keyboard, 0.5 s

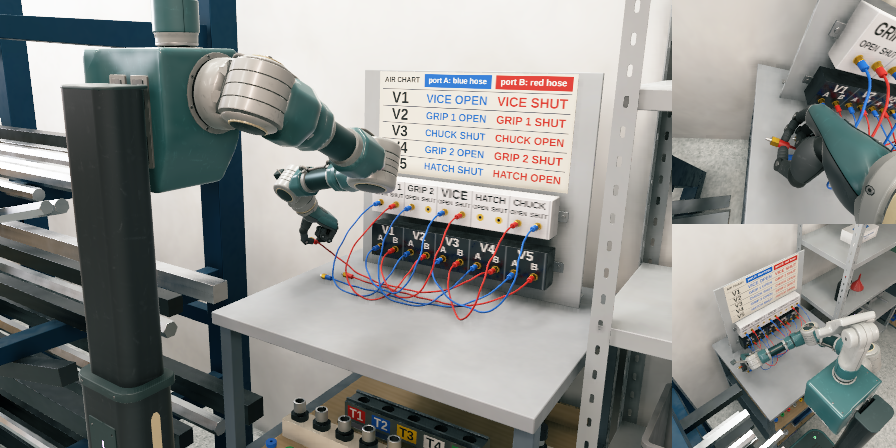R -54 475 1579, -17 96 24, 86 3 51, 1, tips 18 35 106, 20 56 108, 7 45 63, -10 43 56, -22 42 51. Base. Camera 562, 0 26 97, 100 0 0

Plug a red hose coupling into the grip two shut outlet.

> d37 r73 s23 k1 e19 j2 x1 thumb 1 4 -3 index 1 -3 -2
